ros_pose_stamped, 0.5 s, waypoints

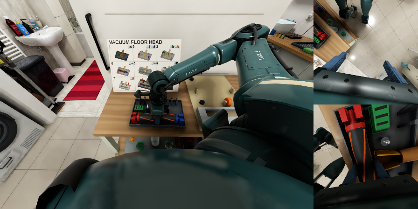R 332 -212 877, 1 0 -100, 80 -60 1, 47. L 364 203 1162, 0 0 -100, 0 100 0, 110. Base. Head -34 49. Camera 94 -44 1301, 55 -37 -75, -57 -82 0
right_pose: {position: {x: 0.3319, y: -0.2124, z: 0.8774}, orientation: {x: 0.895, y: 0.446, z: 0.003, w: 0.003}}
right_gripper: {position: 0.0465}
left_pose: {position: {x: 0.3636, y: 0.2031, z: 1.1620}, orientation: {x: 0.000, y: -1.000, z: 0.000, w: 0.000}}
left_gripper: {position: 0.1100}
base: {forward: 0.0000, left: 0.0000, turn_left: 0.000}
head: {pan: -0.601, tilt: 0.847}

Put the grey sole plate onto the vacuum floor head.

right_pose: {position: {x: 0.3318, y: -0.2126, z: 0.9097}, orientation: {x: 0.895, y: 0.447, z: 0.004, w: 0.003}}
left_pose: {position: {x: 0.3636, y: 0.2031, z: 1.1622}, orientation: {x: 0.000, y: -1.000, z: 0.000, w: 0.000}}
base: {forward: 0.0001, left: 0.0004, turn_left: -0.001}
head: {pan: -0.600, tilt: 0.847}
